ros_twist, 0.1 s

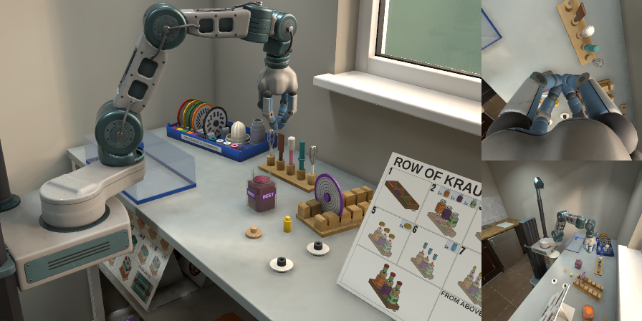R 616 -55 217, 8 9 -99, 32 -94 -6, 2, tips 0 -10 159, 11 0 160, 0 10 159, -11 0 159. Base. Camera -302 -1128 701, 55 74 -39, 80 -60 -1

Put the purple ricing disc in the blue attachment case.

twist: {linear: {x: -0.006, y: -0.075, z: -0.023}, angular: {x: -0.08, y: -0.05, z: 0.09}}
gripper: {position: 0.000}
thumb: {thumb_x: 0.000, thumb_y: -0.027, thumb_z: 0.002}
index: {index_x: 0.032, index_y: 0.000, index_z: -0.001}
middle: {middle_x: 0.000, middle_y: 0.024, middle_z: 0.005}
ring: {ring_x: -0.022, ring_y: 0.000, ring_z: -0.002}
cmd_vel: {linear: {x: 0.000, y: 0.000}, angular: {z: 0.00}}
